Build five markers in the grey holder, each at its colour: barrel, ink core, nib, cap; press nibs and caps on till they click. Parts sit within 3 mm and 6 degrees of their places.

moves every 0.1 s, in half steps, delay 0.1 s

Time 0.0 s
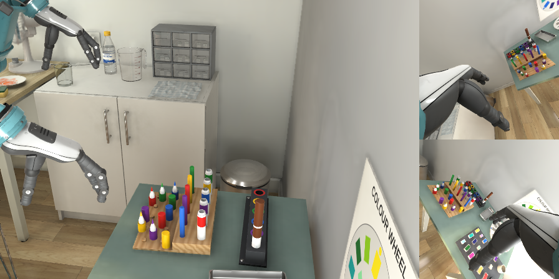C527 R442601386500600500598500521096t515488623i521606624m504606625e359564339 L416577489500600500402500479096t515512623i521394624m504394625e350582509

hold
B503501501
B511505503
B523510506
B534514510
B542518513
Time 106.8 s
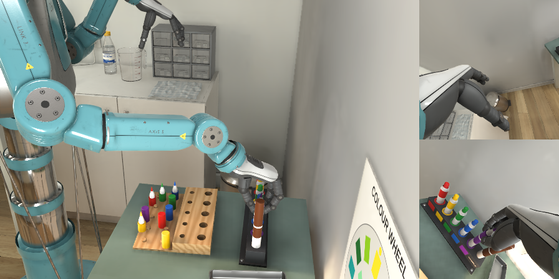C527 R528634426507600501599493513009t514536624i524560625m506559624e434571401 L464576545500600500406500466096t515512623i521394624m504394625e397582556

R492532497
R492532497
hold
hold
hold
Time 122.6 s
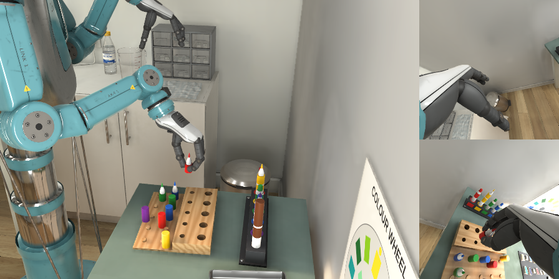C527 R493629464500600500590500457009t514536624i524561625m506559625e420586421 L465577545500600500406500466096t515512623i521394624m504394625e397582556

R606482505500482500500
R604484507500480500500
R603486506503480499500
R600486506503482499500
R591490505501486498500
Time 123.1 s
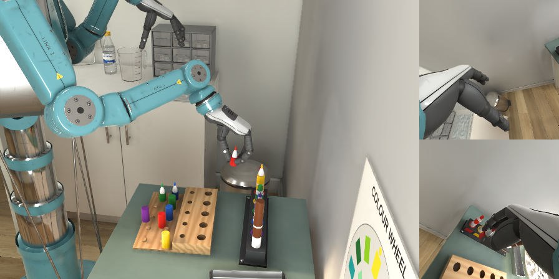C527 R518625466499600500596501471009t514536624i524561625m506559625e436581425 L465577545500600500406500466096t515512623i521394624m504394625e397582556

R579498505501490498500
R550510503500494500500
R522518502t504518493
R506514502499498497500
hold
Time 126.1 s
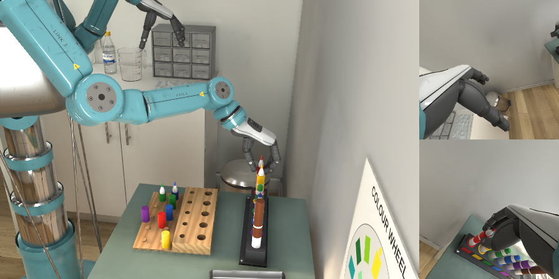C527 R533633466506600500598494479015t514533624i524564625m506562624e445577431 L465577545500600500406500466096t515512623i521394624m504394625e397582556

Rt500498500i500501500
Rt500497501m500501501
R500496500t500494501i500503500m501504501
R500476500500494500500t500494501i499504500m501506501
R498454499500486500500
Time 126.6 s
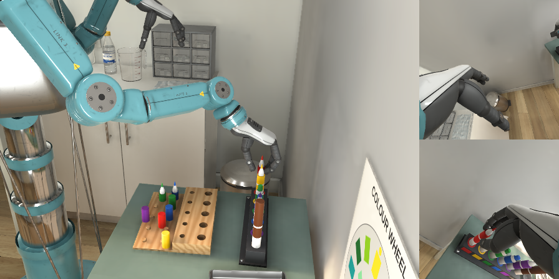C527 R533631467506600500598494480024t515527624i524567625m506566625e445577430 L465577545500600500406500466096t515512623i521394624m504394625e397582556

R489440498499476502500t500497500
R477438500499468502500
R462448500499464502500
R450466501499464502500
R441486500499464502500
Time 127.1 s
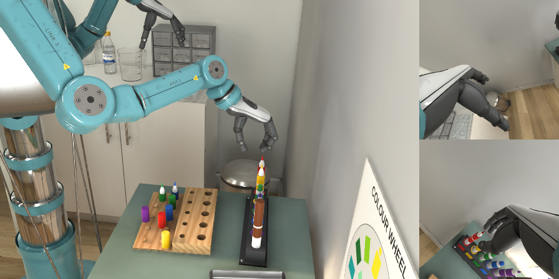C527 R525617467505600500600495508030t515525624i524569625m507569625e443575416 L465577545500600500406500466096t515512623i521394624m504394625e397582556

R439500499501462503500
R439512499501462503500
R441520500499464502500
R442524502499464502500
R443526500501464503500
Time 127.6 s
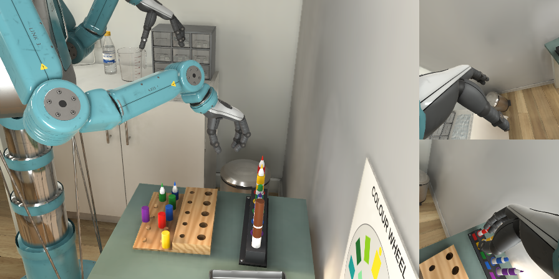C527 R510620467504600501592496539030t515524624i524569625m507569625e436572405 L465577545500600500406500466096t515512623i521394624m504394625e397582556

R443530500501462503500e490474456
R445530501499462502500
R446532499499464502500
R446530499499464502500
R445530501499464502500
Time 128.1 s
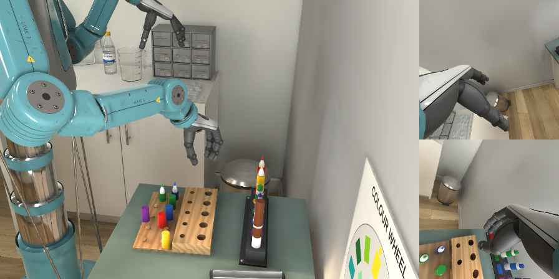C527 R494628467502600501571498570030t515524624i524569625m507569625e433566393 L465577545500600500406500466096t515512623i521394624m504394625e397582556

R445532501501462503500
R446532499501462503500
R446530499499464502500
R442534502499468502500
R441534500499472502500
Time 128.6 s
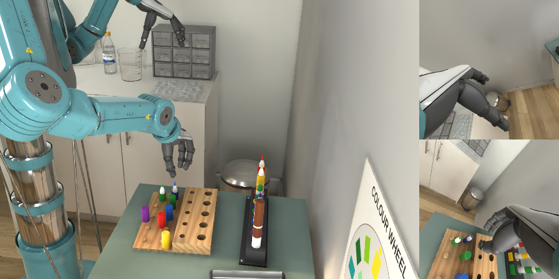C527 R478637467501600501544499590030t515524624i524569625m507569625e433561389 L465577545500600500406500466096t515512623i521394624m504394625e397582556

R452528501499478502500
R467518500499486502500
R484510499
hold
hold
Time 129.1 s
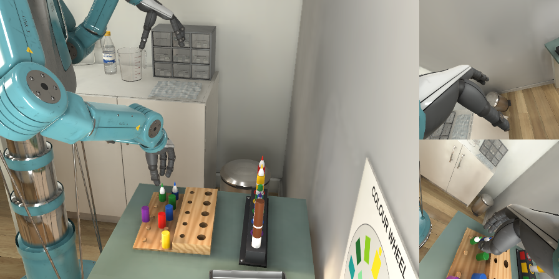C527 R471642467500600500534500594030t515524624i524569625m507569625e432561388 L465577545500600500406500466096t515512623i521394624m504394625e397582556

hold
R499516502
R497534501
R498548499
R500552500
R500542500
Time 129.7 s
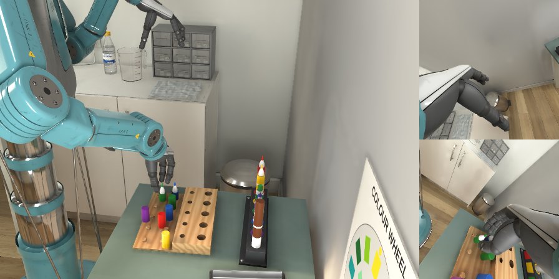C527 R470649467500600500534500594030t515524624i524569625m507569625e432565392 L465577545500600500406500466096t515512623i521394624m504394625e397582556

R500528500
R500514500
hold
hold
Rt500503500i500497500m500497500
Rt500509500i500492500m500491500
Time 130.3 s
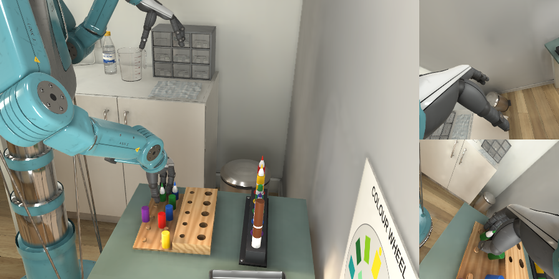C527 R470654467500600500534500594030t515525624i524569625m507569625e432566394 L465577545500600500406500466096t515512623i521394624m504394625e397582556

R502500501t500512500i500488500m500488500
Rt501503499i500499499m500498499
Rt501509498i499496499m500496498
Rt502515495i499495498m499494497
R501496498t501517495i499492498m499492497
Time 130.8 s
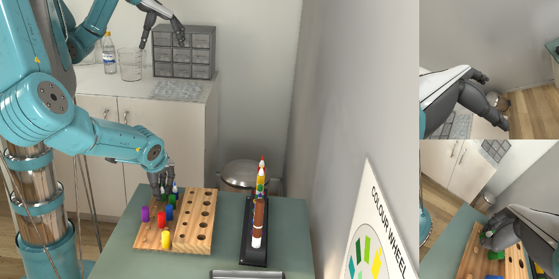C527 R471654467500600500534500594012t516535624i523561625m507561625e432566394 L465577545500600500406500466096t515512623i521394624m504394625e397582556

R501478498500502500500i499492498m499492497
R504456498500506500500t500511496i499494498m500493497
R511432497500514500500
R524416492500522500500i499494498
R543416484500526500500
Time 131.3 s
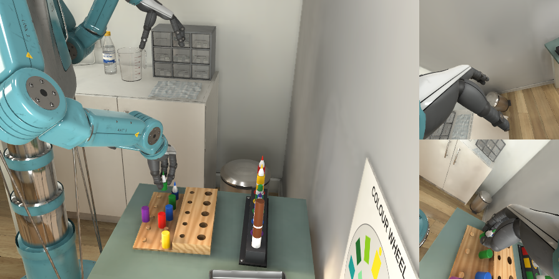C527 R473643466500600500541500591010t516535623i523560625m506561625e431564390 L465577545500600500406500466096t515512623i521394624m504394625e397582556

R560428479500528500500
R575444474500530500500
R586458472500530500500
R593470469500532500500
R593480469500532500500
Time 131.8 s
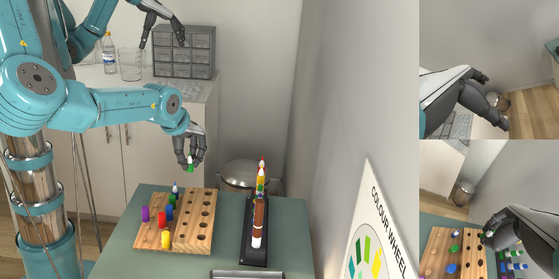C527 R491627460500600500564500577010t516535623i523560625m506561625e433558386 L465577545500600500406500466096t515512623i521394624m504394625e397582556

R596488468500530500500
R597492466500530500500
R597494466500530500500
R595494470499530497500t500513496i499493498m500493497
R586498472499524497500t501515495i499492498m500492497
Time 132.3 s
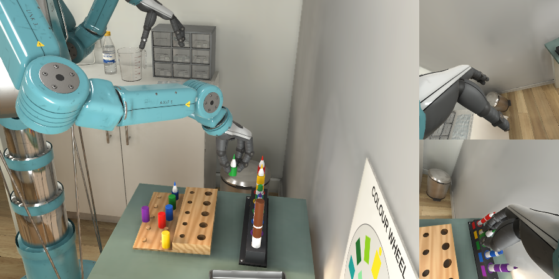C527 R520624450499600500585500553010t515535623i523560625m506561625e443561395 L465577545500600500406500466096t515512623i521394624m504394625e397582556

R572504476498516499500t501517494i499491497m499491496
R546512484498508499500
R521520492498504499500
Rt501514496i498494498m500492497
R500506500t500510497i498495499m500494498
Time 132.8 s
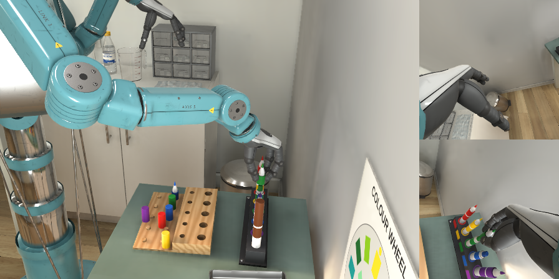C527 R530627446499600500589501546009t515536623i524559625m506561625e448562402 L465577545500600500406500466096t515512623i521394624m504394625e397582556

R500500500501500498500i499495498
hold
hold
R498504499504500498500
R497510501510500495500
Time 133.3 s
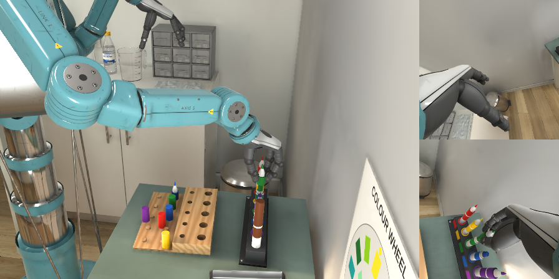C527 R531627446500600501589500546010t515535624i524559625m506561625e448562402 L465577545500600500406500466096t515512623i521394624m504394625e397582556

R498514499
R500516500
R500518500
R500516500
R500514500
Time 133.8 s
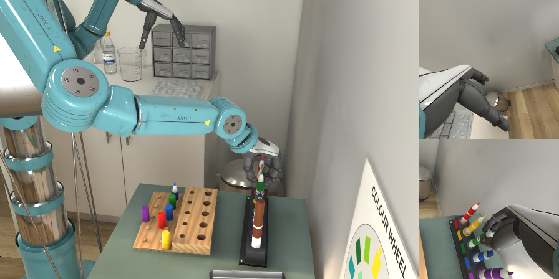C527 R530631446502600505589496546010t515535624i524559625m506561625e446564402 L465577545500600500406500466096t515512623i521394624m504394625e397582556

R499512502
R499516502
R497520501t501512496i498494498m500493497
R494528498t501514495i498493498m500492497
R492534497t501516494i498492497
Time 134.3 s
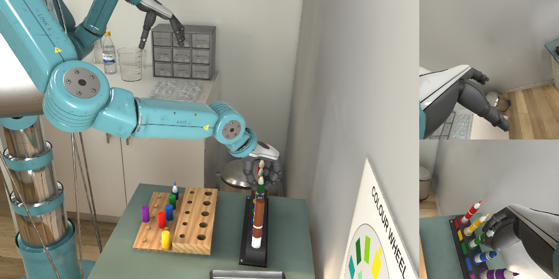C527 R531633447504600506589494546009t515535624i523559624m506560624e446565404 L464576545500600500406500466096t515512623i521394624m504394625e397582556

R492532497t502518494i499493498m500492497
Rt502517494
hold
hold
R495512497t501508498i499496499m500495499
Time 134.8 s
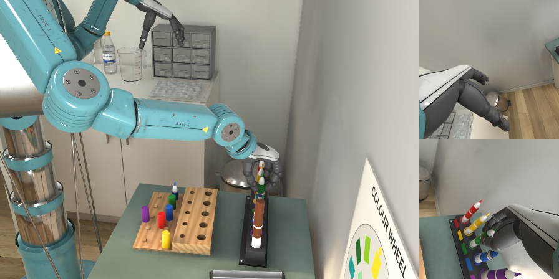C527 R531634447504600506589494546009t516536623i524559625m506561624e446565404 L464577545500600500406500466096t515512623i521394624m504394625e397582556

R497500498t500499500i500499500m500499500
R498500499i500501500m500501500
R498500499t500499500i500502500m500502500
Rt500499500i500502500m500503500
Rt500498500i500502500m500503500
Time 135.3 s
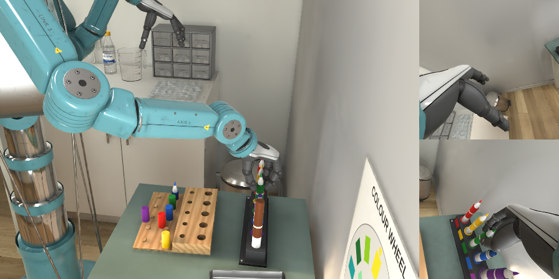C527 R530633447502600505589496546013t516534624i524561625m506562625e446565403 L465577545500600500406500466096t515512623i521394624m504394625e397582556

Ri500502500
hold
Rt500498500i500502500
R500496500t500495500i500504500m501502500
R500476500500496500500t500494501i500505501m501504501
R496452502500492500500
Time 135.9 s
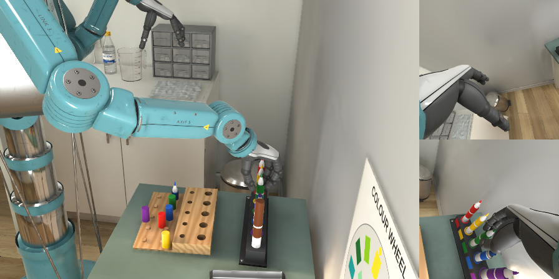C527 R530633447502600505589496546021t516529624i524566625m506566625e446564403 L465577545500600500406500466096t515512623i521394624m504394625e397582556

R484432507500486500500i500502500
R468428513498480499500t500498500m500501500
R448450522497476501500
R430480532499476502500
R416512537499472502500
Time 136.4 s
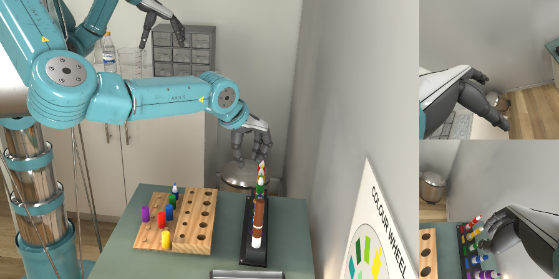C527 R522618450502600504580496560029t515525624i524568625m507569625e444558394 L465577545500600500406500466096t515512623i521394624m504394625e397582556

R409534540497468501500
R409548540497468501500
R412556539499468502500
R413560537499468502500
R416558537497470501500
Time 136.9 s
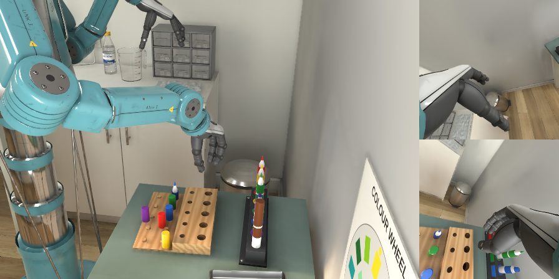C527 R498629461501600502559498581029t515525624i524568625m507569625e437559390 L465577545500600500406500466096t515512623i521394624m504394625e397582556

R421552535497474501500
R430548532499478502500
R448536522499486502500
R468522513499492502500
R484510507
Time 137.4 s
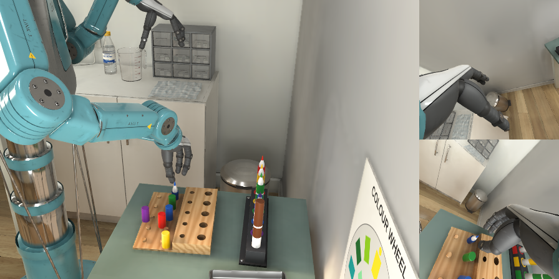C527 R480641468500600500543500590029t515525624i524568625m507569625e433565392 L465577545500600500406500466096t515512623i521394624m504394625e397582556

hold
hold
hold
R500522500t500501500m500499500
R500544500t500506499i499497500m500497499
R499546502t500502500i500498500m500498500
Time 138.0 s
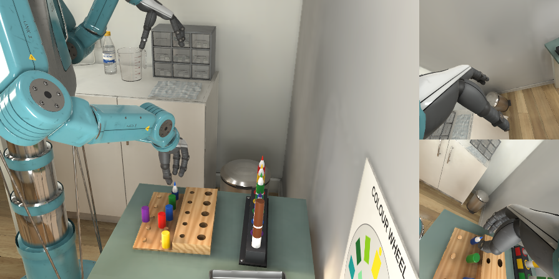C527 R479643469500600500542500591029t515525624i524568625m507569625e432566393 L465577545500600500406500466096t515512623i521394624m504394625e397582556

R500536500t500505499m500498499
R500520500t501511498i499495499m500494499
R500506500t500501500i500499500m500499500
Rt500506499i499496499m500496499
Rt499494502i500502501m500503501
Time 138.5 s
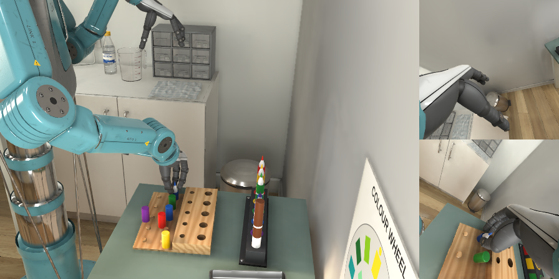C527 R479651469500600500542500591016t516533623i523564625m507564624e432569396 L465577545500600500406500466096t515512623i521394624m504394625e397582556

Rt499498501i500499501m500499501
Rt500501501i501497501m500497501
Rt500504500i500495500
Rt500505500i500494500m500495500
Rt500504500i500494500m500495500
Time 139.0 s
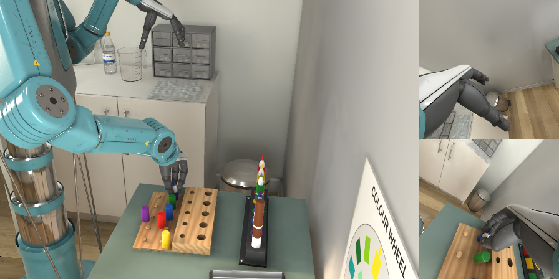C527 R478651469500600500542500591012t515534624i524561626m507561625e432569396 L465577545500600500406500466096t515512623i521394624m504394625e397582556

Rt500504500i500494500m500495500
Rt500499500i500493500m500499500
Rt500501499i500498499m500499499
R501502498t501509497i499496498m499495498
Rt502518494i498495497m499492496
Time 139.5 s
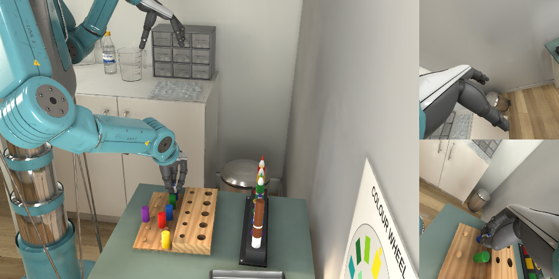C527 R479651469500600500542500591006t515534624i524554626m507558625e432569396 L465577545500600500406500466096t515512623i521394624m504394625e397582556

R500496500t501516495
R503478499500504500500m500493497
R509458496500508500500t501513496i499494498
R528442482500516500500
R549434467500522500500
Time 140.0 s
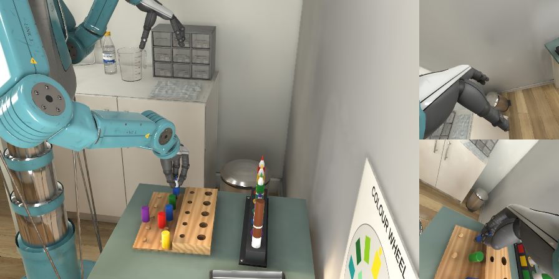C527 R480645468500600500546500589003t516537624i524554625m506557625e432567394 L465577545500600500406500466096t515512623i521394624m504394625e397582556

R566438459500526500500
R575448453500530500500
R579458450500532500500
R582464448498532499500
R585466447498532499500
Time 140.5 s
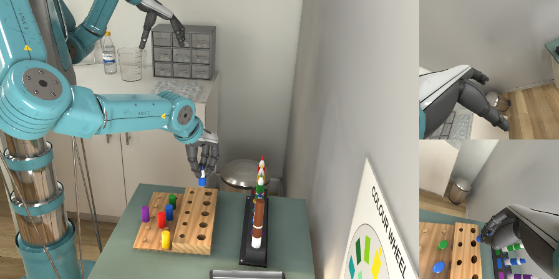C527 R499630456500600500567500574003t516537624i524554625m506557625e434561389 L465577545500600500406500466096t515512623i521394624m504394625e397582556

R583470446500532500500
R583470446501530498500
R582470448499530497500
R576476454498524499500t500513495
R565486461500518500500t500514495m499492496
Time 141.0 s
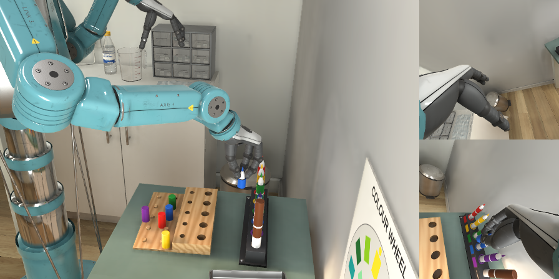C527 R521622442500600500585500552003t516537624i524554625m506557625e440558391 L465577545500600500406500466096t515512623i521394624m504394625e397582556

R542502474500510500500
R520514487498506499500t500513495
R505512496
R501504498
hold
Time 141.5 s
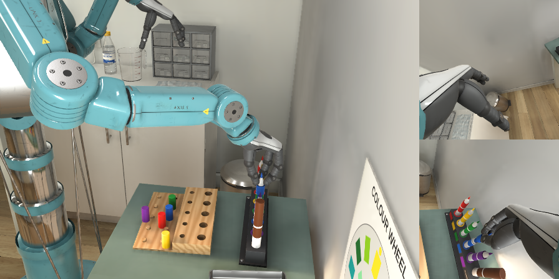C527 R529623437500600500589500546003t516538624i524554625m506557625e445559395 L465577545500600500406500466096t515512623i521394624m504394625e397582556

R500500500
hold
R500506500
R502510501
R501514503
R499518502
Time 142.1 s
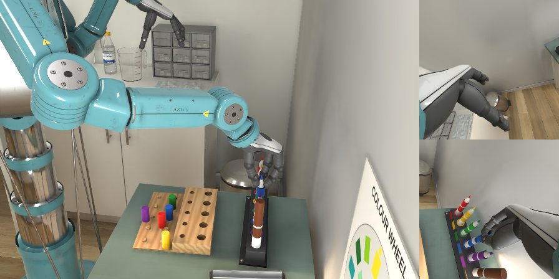C527 R529624437500600500589500546003t516538624i524554625m506557625e445559396 L465577545500600500406500466096t515512623i521394624m504394625e397582556

R498518499t499512496
R500516500
R500514500
R500512500
R497516501
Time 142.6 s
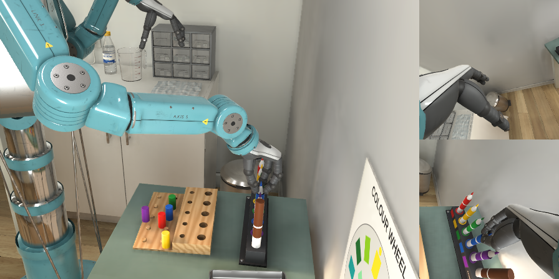C527 R529629437500600500589500546003t515537624i524553625m506557625e445561397 L465577545500600500406500466096t515512623i521394624m504394625e397582556

R497522501t500514495
R494528498t500516494i498494497m500491496
R492534497t500518493i498493497
R492534497t502520492i498492496
Rm500491497
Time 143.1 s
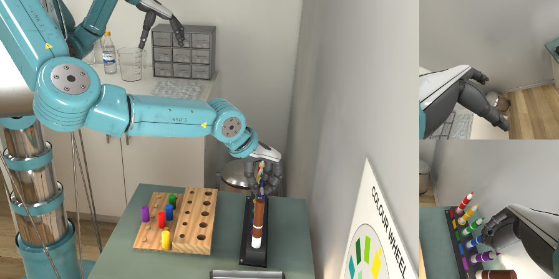C527 R530630437503600500589498545002t515537624i523552625m506556624e445562398 L464576545500600500406500466096t515512623i521394624m504394625e397582556

hold
hold
R492514497t501510497i499496499m500495499
R494498498t499500500i499500500m500499500
R497496498t500499500i500501500m500501500
Rt500498500i500501499m500501499
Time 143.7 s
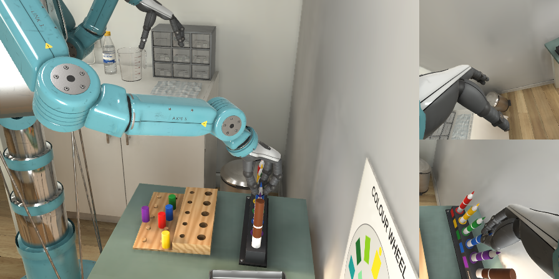C527 R529629437501600500589499546004t516536624i524553625m506557625e445562398 L465577545500600500406500466096t515512623i521394624m504394625e397582556

Rt500498499i500502499m500502499
Rt500498500i500503500m500503500
R502500501t500492500i501513501m500510501
Rt500491501i501516501m500513501
Ri500516500m500513500
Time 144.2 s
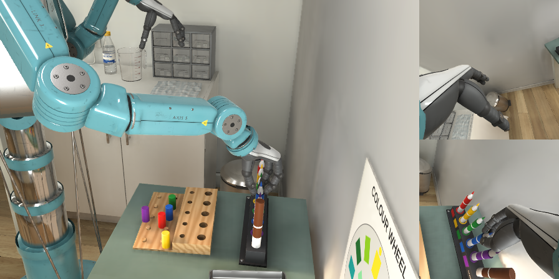C527 R529629437500600500589500546013t515532624i524558625m506562624e445561397 L465577545500600500406500466096t515512623i521394624m504394625e397582556

Ri499506500m500505500
Ri499499501m500498501
R500496500t500499500i500497501
R498476499500502500500i500498500
R494456498500504500500
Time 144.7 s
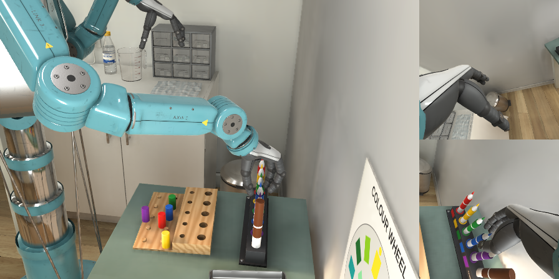C527 R529628437500600500589500546030t515525625i524570626m506570626e444561397 L465577545500600500406500466096t515512623i521394624m504394625e397582556

R478446501500510500500
R456450503502514501500
R429478505502516501500
R411508506500520500500
R404534506500522500500
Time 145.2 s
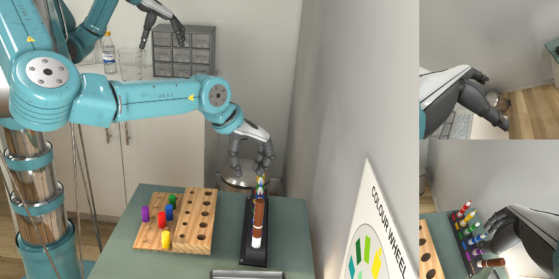C527 R520618437500600500593500537030t515525625i524569625m506569626e438557388 L465577545500600500406500466096t515512623i521394624m504394625e397582556

R406550507500522500500
R409558506502522501500
R411560506501522503500
R411562506499522502500
R413560507500522500500
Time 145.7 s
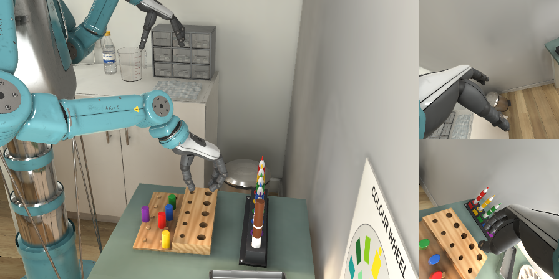C527 R495630439500600501599500517030t515525625i524569625m506569626e419564386 L465577545500600500406500466096t515512623i521394624m504394625e397582556

R420556507500518500500
R430548506500514500500
R448536503498510499500
R468522501
R486512500499502502500
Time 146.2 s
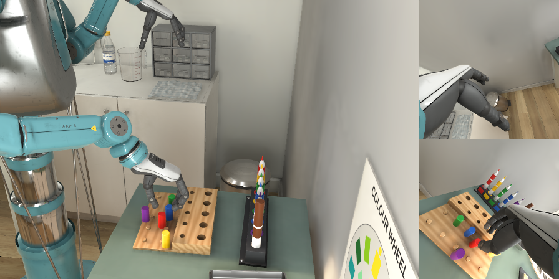C527 R475644440501600500600499502030t515525625i524569625m506569626e400572392 L465577545500600500406500466096t515512623i521394624m504394625e397582556

hold
hold
hold
R497514501
R497526501
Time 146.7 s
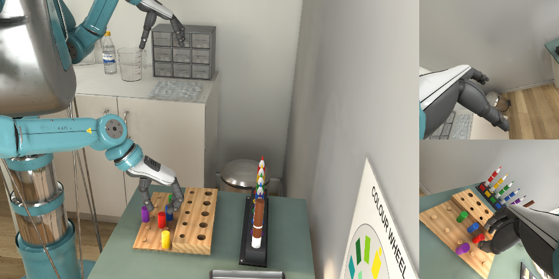C527 R473646441500600500600500501030t515525625i524569625m506569626e398573393 L465577545500600500406500466096t515512623i521394624m504394625e397582556

R499528502
R500522500
R500514500
hold
hold
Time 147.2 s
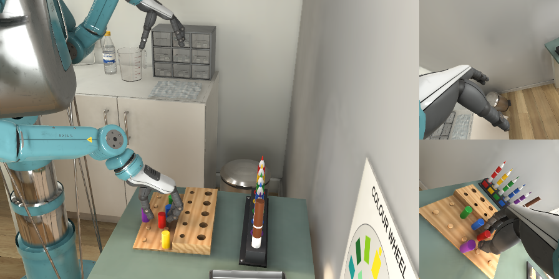C527 R473651441500600500600500501030t515525625i524569625m506569626e398575396 L465577545500600500406500466096t515512623i521394624m504394625e397582556

hold
Rt500506500i500495500m500494500
Rt500512500i500489500m500488500
R502500501i500488500
Rt500506498i500497499m500497498
R500500500t501512496i499496498m500495497
Rt502520492i498493497m500492495
